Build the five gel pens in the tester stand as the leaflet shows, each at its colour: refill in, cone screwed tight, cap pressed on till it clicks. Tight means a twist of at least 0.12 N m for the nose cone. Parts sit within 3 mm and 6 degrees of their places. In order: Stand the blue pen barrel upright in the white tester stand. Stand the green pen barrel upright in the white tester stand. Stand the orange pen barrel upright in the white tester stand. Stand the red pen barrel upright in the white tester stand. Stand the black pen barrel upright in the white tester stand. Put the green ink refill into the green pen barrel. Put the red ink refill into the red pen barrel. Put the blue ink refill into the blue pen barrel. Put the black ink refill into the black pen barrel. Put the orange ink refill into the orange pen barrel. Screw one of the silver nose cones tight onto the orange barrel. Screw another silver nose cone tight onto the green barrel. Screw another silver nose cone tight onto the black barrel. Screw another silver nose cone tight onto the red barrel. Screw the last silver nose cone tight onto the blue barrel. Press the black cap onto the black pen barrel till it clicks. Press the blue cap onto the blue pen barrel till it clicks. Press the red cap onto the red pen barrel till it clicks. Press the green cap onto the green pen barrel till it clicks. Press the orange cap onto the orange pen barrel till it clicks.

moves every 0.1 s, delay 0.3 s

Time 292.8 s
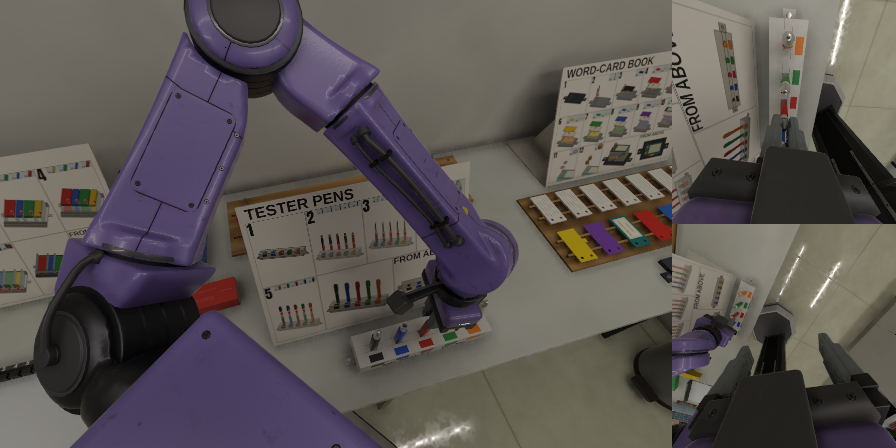C553 R587562274500600500581500442094e597511191 L542633302500600500504500400011e480529330 E536554

L500500500500566499500e492526515
L500500501500566499500
L500500500500566499500e492525512
L501501500500565500500
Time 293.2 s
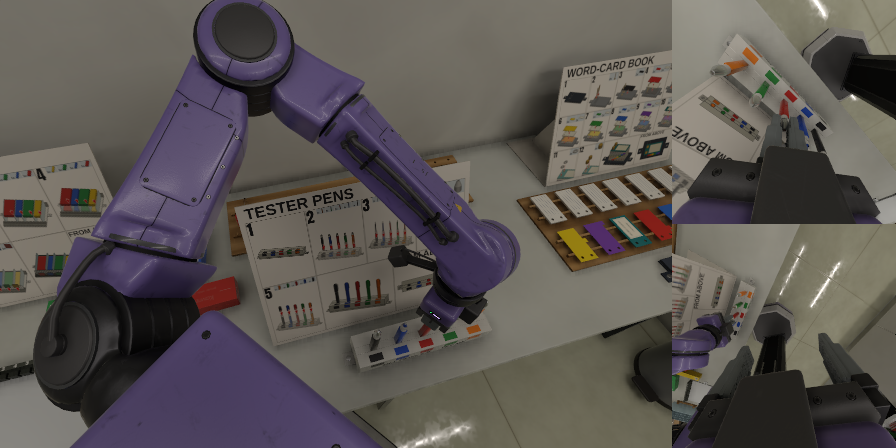C553 R587562274500600500581500442094e597511190 L542633302500600500428500430011e477539337 E536554

L501501500500565500500e496524508
L501500500500566500500
L501500500500566499500e495523507
L500500500500566499500
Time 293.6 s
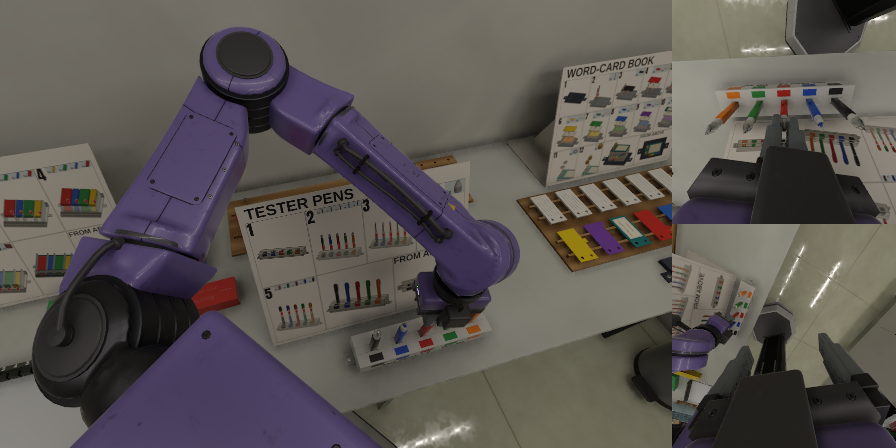C553 R587562274500600500581500442094e597511191 L542633302500600500400500506011e474547341 E536554

L500500500500566499500e496524505
L500501499500566499500
L501501499500566500500e498522503
L501500499500565500500
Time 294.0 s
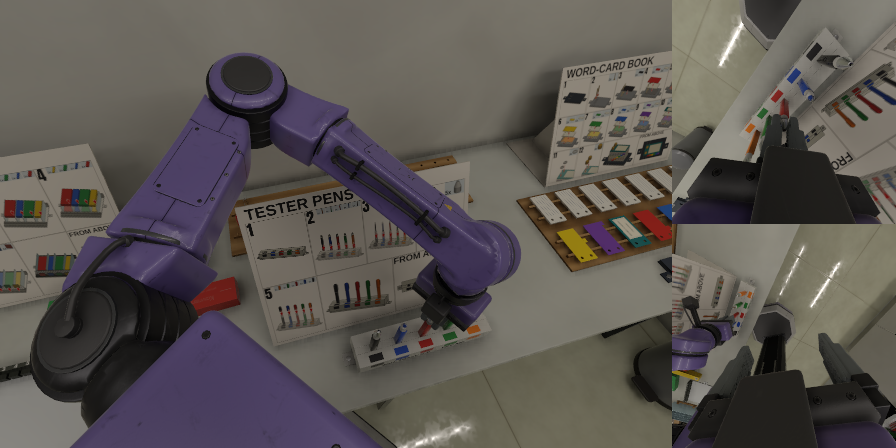C553 R587562274500600500581500442094e597511191 L542633302500600500438500578011e473555343 E536554

L500500500500566500500e497522502
L500500500500566499500
L500500500500562500500e497521501
L500500500500542500500
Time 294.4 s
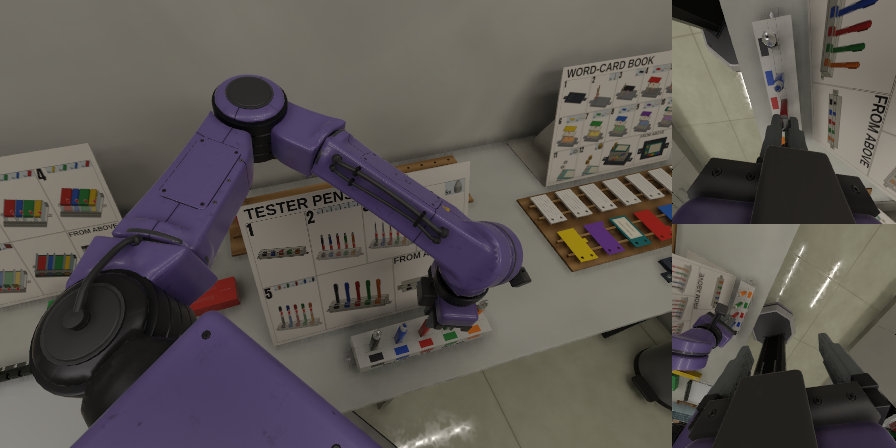C553 R587562274500600500581500442094e597511191 L543633302500600500517500599011e472563344 E536554

L500500500500520500500
hold
hold
hold
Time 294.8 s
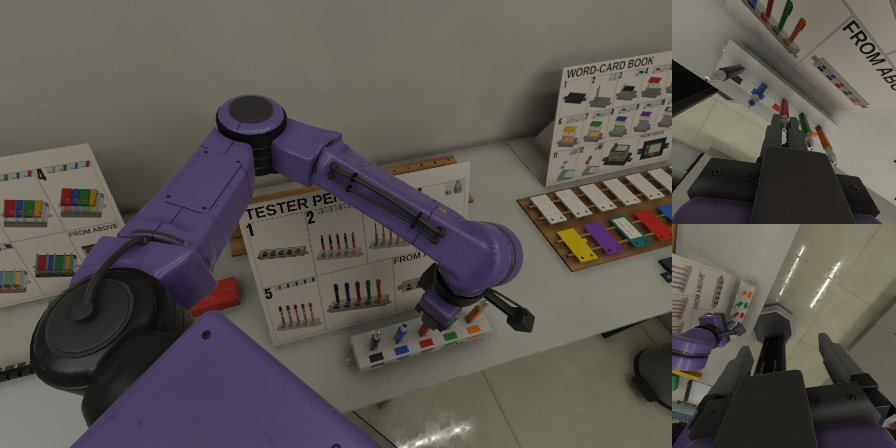C553 R587562274500600500581500442094e597511191 L543633302500600500574500567011e471570345 E536554

L500500500500477500514
L500500500500454500510e501486500
L501500500500438500500
L500500499500435500500e502483499
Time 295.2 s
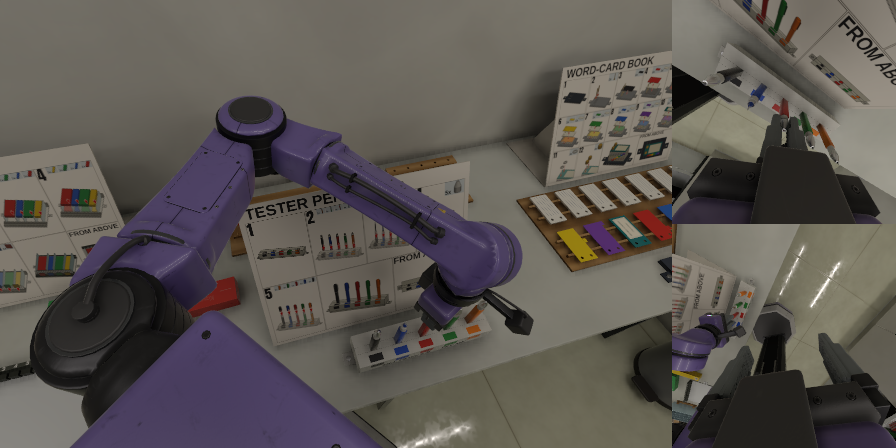C553 R587562274500600500581500442094e597511191 L542633302500600500575500566011e471570345 E536554

L500500500500434500500
L500500500500434500500
L500500500500434500500e502478497
L500500500500434500500e503481496
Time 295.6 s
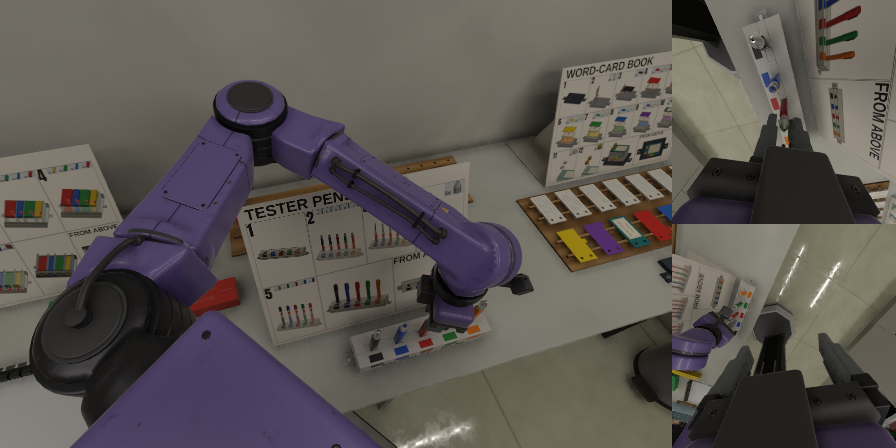C553 R587562274500600500581500442094e597511191 L543634302500600500509500600021e472564345 E536554

L500499500500434500500
L500499500500434500500e504481495
L500500500500434500500
L499500500500434500500e505480493
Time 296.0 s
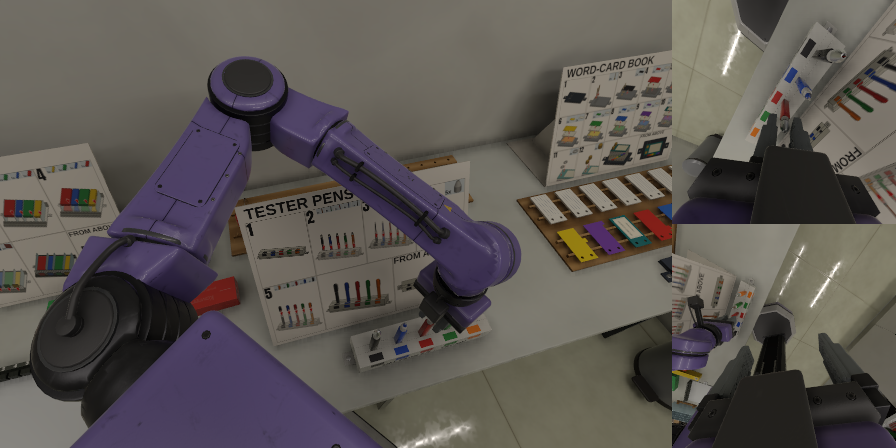C553 R587562274500600500581500442094e597511191 L543633302500600500432500573021e473556344 E536554

L500500500500435500500
L500499500500435500500e505478491
L500499500500434500500
L500499500500434500500e506477488
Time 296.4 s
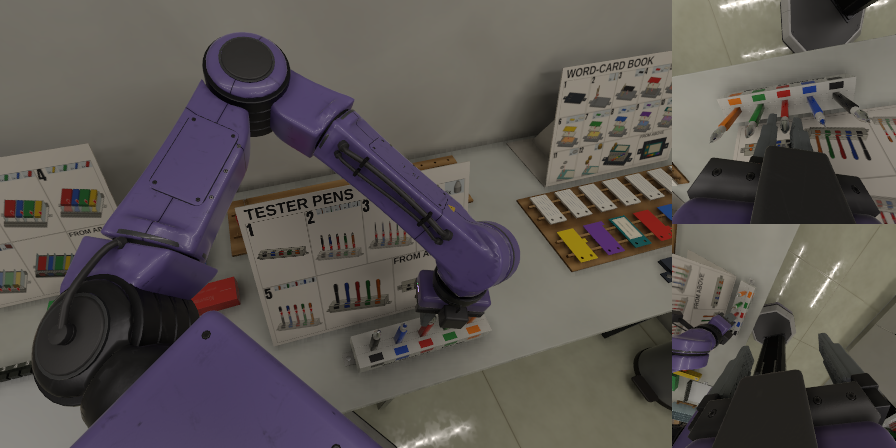C553 R587562274500600500581500442094e597511191 L543634302500600500400500498021e474549341 E536554

L500500500500434500500
L500500500499435500500e507477485
L500500500499434500500e507476484
L500499500499434500500
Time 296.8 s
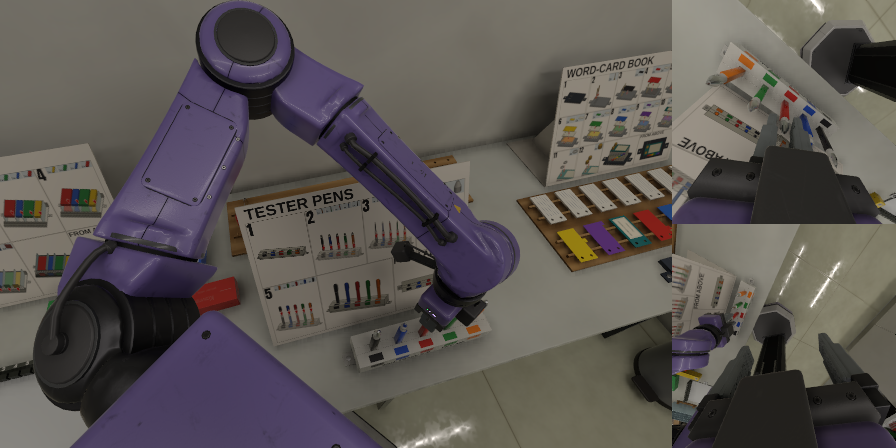C553 R587562274500600500581500442094e597511191 L543633302500600500434501424021e477540337 E536554

L500499500500434500500e509476480
L500500500500435500500
L499500500500435500500
L500500500500434500500e511477473
